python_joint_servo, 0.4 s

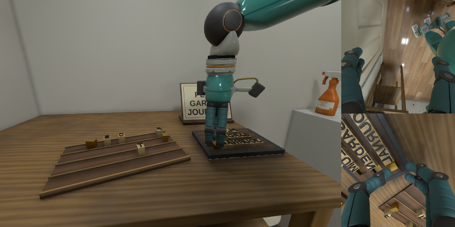R joints 33 108 -27 136 89 -70 -64, 315 -371 49, 1 -6 -100, -42 91 -5, 26, tips 0 -22 146, 12 22 147, -12 20 146. L joints -42 95 105 140 -47 109 -64, 193 339 275, 1 0 -100, -50 -87 -1, 126, tips 0 75 145, 12 -74 147, -12 -74 147. Torso joints 435. Base. Head -46 16. Camera 168 -67 199, 67 -69 -27, -72 -70 0
right.servo_j([0.577, 1.888, -0.479, 2.378, 1.560, -1.220, -1.125])
right.gripper.move(0.026)
right.move_thumb(0.000, -0.022, 0.146)
right.move_index(0.012, 0.022, 0.147)
right.move_middle(-0.012, 0.020, 0.146)
left.servo_j([-0.735, 1.660, 1.839, 2.435, -0.821, 1.897, -1.115])
left.gripper.move(0.126)
left.move_thumb(0.000, 0.075, 0.145)
left.move_index(0.012, -0.074, 0.147)
left.move_middle(-0.012, -0.074, 0.147)
torso.move(0.435)
base.move(0.000, 0.000, 0.000)
head.move(-0.799, 0.276)

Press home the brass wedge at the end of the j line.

right.servo_j([0.591, 1.798, -0.481, 2.459, 1.411, -1.324, -0.894])
right.move_index(0.012, 0.021, 0.146)
right.move_middle(-0.012, 0.021, 0.147)
